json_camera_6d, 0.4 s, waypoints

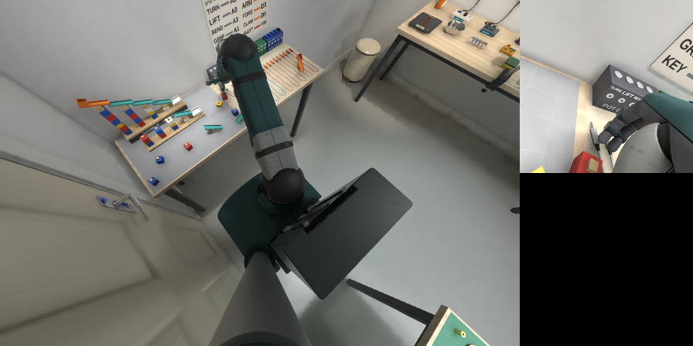R -210 -468 981, -9 38 92, -25 -90 35, 40, tips 15 20 124, 21 75 125, 4 76 125. Base. Camera 1583, 0 -36 -93
{"arm": {"position": [-0.210, -0.468, 0.981], "rotation": [-0.965, 0.198, -0.172, -0.248, -0.903, 0.351], "gripper": 0.040, "thumb": [0.015, 0.020, 0.124], "index": [0.021, 0.075, 0.125], "middle": [0.004, 0.076, 0.125]}, "base": [0.000, 0.000, 0.000]}

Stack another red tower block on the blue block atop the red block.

{"arm": {"position": [-0.208, -0.456, 1.011], "rotation": [-0.966, 0.187, -0.177, -0.240, -0.906, 0.349], "gripper": 0.035, "thumb": [0.015, 0.022, 0.125], "index": [0.021, 0.072, 0.125], "middle": [0.004, 0.075, 0.125]}, "base": [0.000, 0.000, 0.000]}
